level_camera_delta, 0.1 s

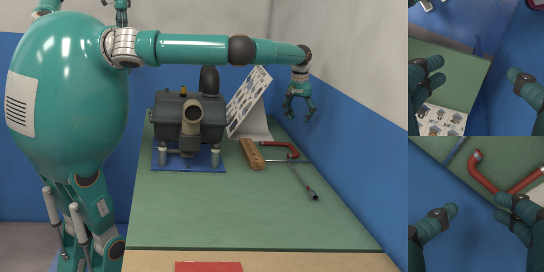R 376 412 1505, 15 97 18, -78 0 63, 41, tips 0 -30 145, 12 28 146, -12 29 146. L -354 195 1927, 0 100 0, -34 0 94, 72, tips 0 45 146, 12 -44 147, -12 -44 147. Base. Camera 572, 2 32 95, 100 -7 0

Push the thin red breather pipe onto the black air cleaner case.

R510555498501502500500t500500500i500500500m500501500 L500500500500500500501t500501500i500499500m500499500 B500500500
